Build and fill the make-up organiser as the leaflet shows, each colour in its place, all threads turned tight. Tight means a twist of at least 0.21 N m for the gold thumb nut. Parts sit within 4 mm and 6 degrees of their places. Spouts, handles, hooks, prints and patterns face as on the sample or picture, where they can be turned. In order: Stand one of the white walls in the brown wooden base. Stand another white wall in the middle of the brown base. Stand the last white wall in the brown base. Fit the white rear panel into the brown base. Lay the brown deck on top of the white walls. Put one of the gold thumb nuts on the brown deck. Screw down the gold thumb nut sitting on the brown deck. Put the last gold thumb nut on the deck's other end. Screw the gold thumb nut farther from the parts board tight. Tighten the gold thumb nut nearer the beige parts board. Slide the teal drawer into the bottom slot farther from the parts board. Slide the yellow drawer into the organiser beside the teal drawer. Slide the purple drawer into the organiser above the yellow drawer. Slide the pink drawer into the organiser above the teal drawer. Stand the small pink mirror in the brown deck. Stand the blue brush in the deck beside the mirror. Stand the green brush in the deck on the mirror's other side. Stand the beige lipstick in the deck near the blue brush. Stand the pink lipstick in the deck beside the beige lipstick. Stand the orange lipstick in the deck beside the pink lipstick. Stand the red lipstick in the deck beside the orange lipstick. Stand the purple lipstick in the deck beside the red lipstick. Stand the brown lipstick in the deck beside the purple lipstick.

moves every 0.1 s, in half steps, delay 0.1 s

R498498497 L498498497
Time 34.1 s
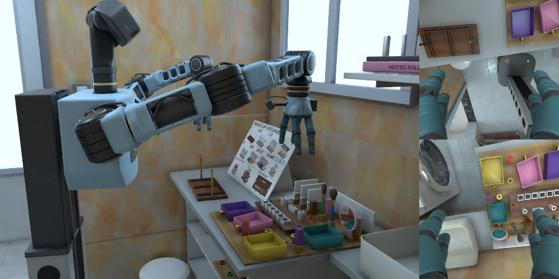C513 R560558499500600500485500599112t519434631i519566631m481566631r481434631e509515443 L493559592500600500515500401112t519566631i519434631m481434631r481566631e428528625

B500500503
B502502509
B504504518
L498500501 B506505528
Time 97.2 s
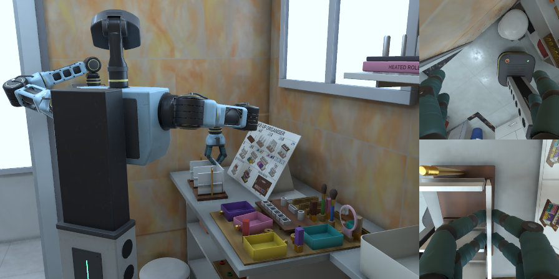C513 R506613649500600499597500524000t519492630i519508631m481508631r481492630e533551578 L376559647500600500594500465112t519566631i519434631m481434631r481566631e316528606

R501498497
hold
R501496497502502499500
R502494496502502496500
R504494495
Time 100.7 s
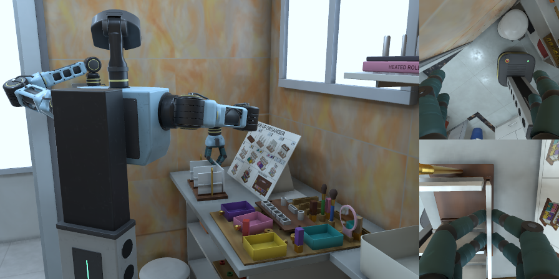C513 R506614649502600499597498523000t519492631i519508631m481508630r481492630e533552578 L376559647500600500594500465112t519566631i519434631m481434631r481566631e316528606

R499496503504500502500
R499500498506500501500
R501502494508500502500
R503504493
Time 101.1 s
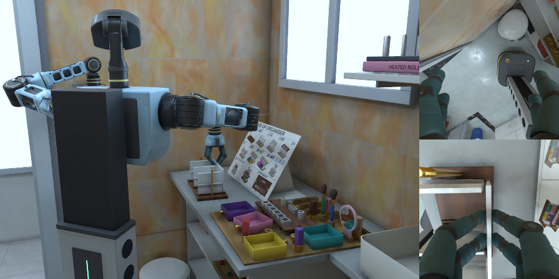C513 R506614649502600501597498523000t519492631i519508631m481508630r481492630e533552578 L376559647500600500594500465112t519566631i519434631m481434631r481566631e316528606

R501504494507500503500
R501506494
R501506497503500501500
hold
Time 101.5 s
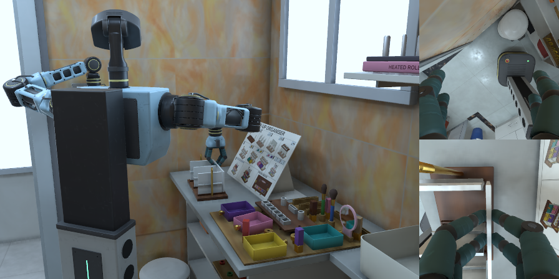C513 R506615649501600504597498522000t519492631i519508631m481508630r481492630e535552576 L376559647500600500594500465112t519566631i519434631m481434631r481566631e316528606

hold
R501498497
Ri500477487r500520489
hold
hold
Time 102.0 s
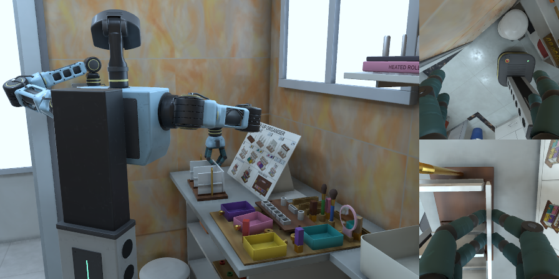C513 R506615649501600504597498523000t519492631i519508631m481508630r481492630e535552576 L376559647500600500594500465112t519566631i519434631m481434631r481566631e316528606

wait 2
Rt500510495i500482490m500484492r500515492
Rt500503499i500494498m500495498r500505498
Rt500499500i500501500m500501500r500499500
Rt500497500i500503500m500503500r500497500
Rt500496500i500504500m500504500r500496500
hold
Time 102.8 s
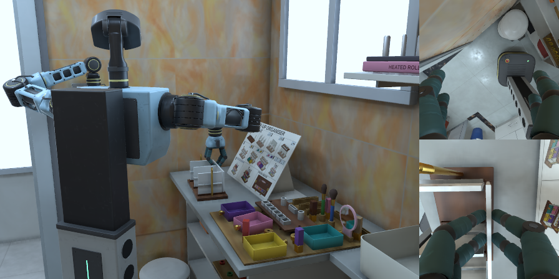C513 R506615649501600504597498523006t519489631i519511632m481511631r481489630e535552576 L376559647500600500594500465112t519566631i519434631m481434631r481566631e316528606

Ri500503500r500499500
Rr500499500
Rt500499500m500501500
Rm500501500
R501496497r500499500
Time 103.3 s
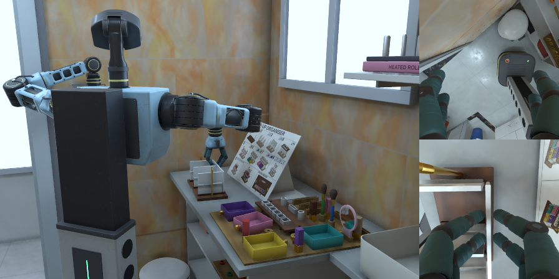C513 R506615649501600504597498522011t519486631i519514632m481513631r481487630e535552576 L376559647500600500594500465112t519566631i519434631m481434631r481566631e316528606

R501480497
R501462497
R501450497
R502450496
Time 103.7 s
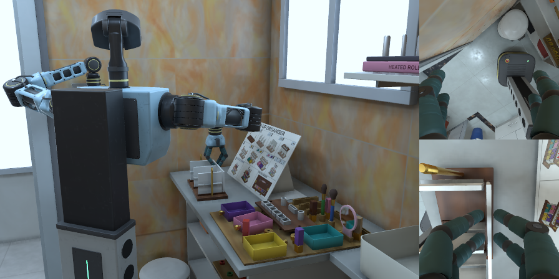C513 R506612649501600504597498523012t519486631i519514632m481514631r481486630e535551576 L376559647500600500594500465112t519566631i519434631m481434631r481566631e316528606

R501464497
hold
R501494497
hold
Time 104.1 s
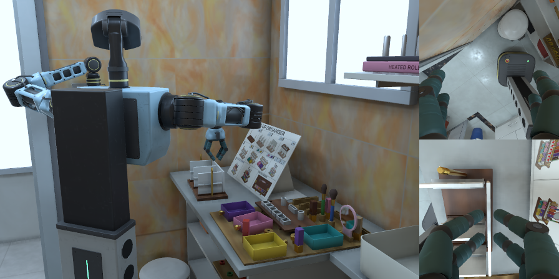C513 R506606649501600504597498523012t519486631i519514632m481514631r481486630e536549576 L376559647500600500594500465112t519566631i519434631m481434631r481566631e316528606

hold
hold
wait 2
R501488497t500488500i500512499m500512500r500488500
R503478493t500476500i500524499m500524500r500476500
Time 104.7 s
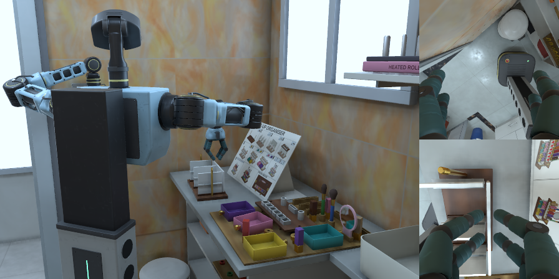C513 R506606649501600504597498523012t519486631i519514632m481514631r481486630e536549576 L376559647500600500594500465112t519566631i519434631m481434631r481566631e316528606

R512474481t500467500i500534500m500534500r500466501
R522478460t500466500i500536500m500536500r500464500
R542488431
R558498404t500488499
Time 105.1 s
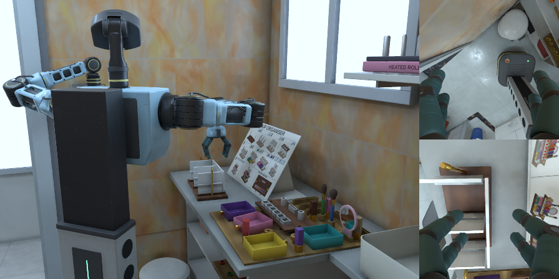C513 R507602646501600505597498523075t519453632i519544632m481544632r481456632e538547573 L376559647500600500594500465112t519566631i519434631m481434631r481566631e316528606

R572508381
R579514370
R583516365
R583518362
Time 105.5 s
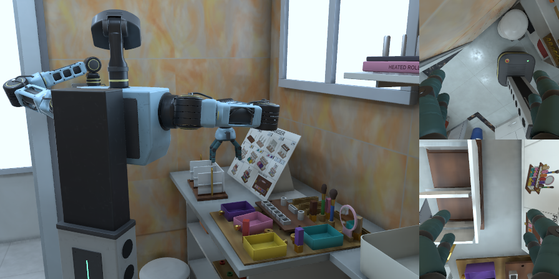C513 R518603629501600505597498522101t519441631i519558631m481558631r481442631e549547556 L376559647500600500594500465112t519566631i519434631m481434631r481566631e316528606

R584520364496498500500
R584524364
R585524366496498500500
R585526366496498500500
